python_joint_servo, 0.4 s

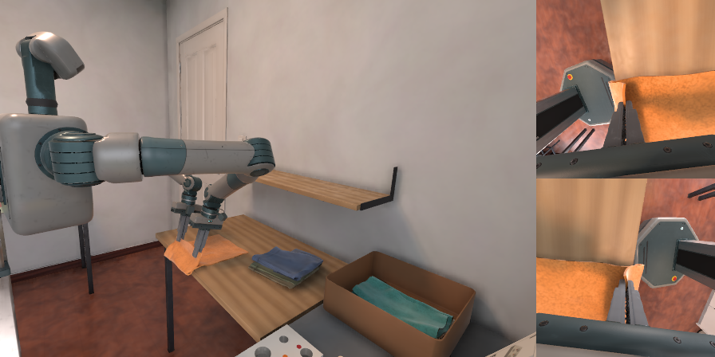R joints 93 27 -123 108 100 -54 -7, 475 -94 53, -25 14 -96, -95 16 27, 3. L joints 86 24 -112 98 99 -70 -29, 507 83 53, -28 -3 -96, 95 -16 -27, 3. Torso joints 685. Base. Camera -103 -936 564, 75 63 -19, 65 -76 4
right.servo_j([1.623, 0.466, -2.154, 1.885, 1.752, -0.942, -0.123])
right.gripper.move(0.003)
left.servo_j([1.500, 0.411, -1.959, 1.711, 1.736, -1.219, -0.503])
left.gripper.move(0.003)
torso.move(0.685)
base.move(0.000, 0.000, 0.000)

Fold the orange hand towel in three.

right.servo_j([1.535, 0.447, -2.103, 1.643, 1.922, -1.035, -0.382])
left.servo_j([1.434, 0.322, -1.931, 1.430, 1.844, -1.317, -0.697])
